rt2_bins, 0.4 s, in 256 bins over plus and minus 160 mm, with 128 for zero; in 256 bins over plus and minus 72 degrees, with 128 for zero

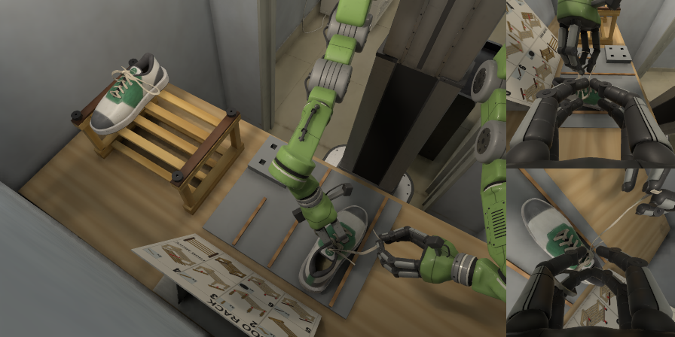R 550 27 168, 1 53 -85, 63 65 42, 12, tips 18 -13 147, 18 16 146, -18 6 145, -18 -5 142. L 525 132 214, -1 -86 -51, -100 1 0, 0, tips 18 5 144, 18 -9 144, -18 -19 146, -18 19 147. Base. Camera 880 50 1024, -39 -30 -87, -55 84 -4

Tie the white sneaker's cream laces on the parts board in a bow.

0 128 128 128 128 128 128 228 128 128 128 128 128 128 128 128 128 128 128 128 129 129 129 128 128 128 255 128 128 128 128 128 128 128 128 128 128 128 128 128 128 128
